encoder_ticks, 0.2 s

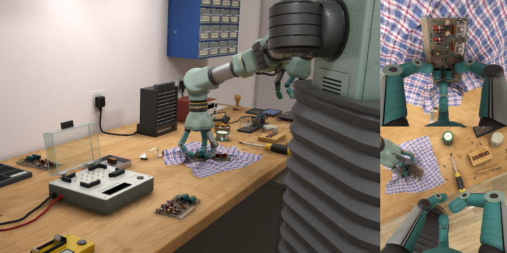R joints 85 21 -85 113 -152 101 -22, 524 2 977, 44 19 -88, -7 -97 -24, 10, tips 0 0 146, 16 9 109, -16 10 108. L joints 79 -22 108 63 65 85 142, 578 238 768, -7 -6 -100, -87 -48 9, 42, tips 0 32 133, 27 -15 133, -21 -12 133. Torso joints 370. Camera -817 650 1215, 94 -25 -23, -25 -97 4
3013,2287,1080,3333,320,3202,1796,10,0,0,146,16,9,109,-16,10,108,2948,1797,3276,2761,2784,3010,3669,42,0,32,133,27,-15,133,-21,-12,133,370

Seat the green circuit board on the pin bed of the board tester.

3013,2287,1081,3333,320,3202,1796,10,0,1,146,17,9,109,-16,10,109,2948,1798,3276,2760,2784,3010,3669,39,0,32,133,26,-15,132,-17,-9,133,370
